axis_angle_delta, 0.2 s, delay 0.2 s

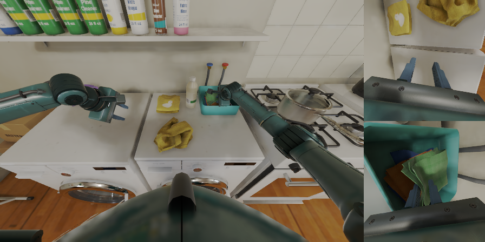R 740 -226 920, 69 1 -72, 72 5 69, 20. L 490 243 1029, 54 -16 -82, -79 22 -57, 40. Base. Head 0 45. Camera 111 0 1358, 71 0 -71, 0 -100 0

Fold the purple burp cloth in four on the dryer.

right position: -1.5 -0.1 1.6; rotation: 0.47 0.80 -0.38 4.0; gripper: 2.3
left position: 0.0 0.0 0.0
base: 0.0 0.0 0.0
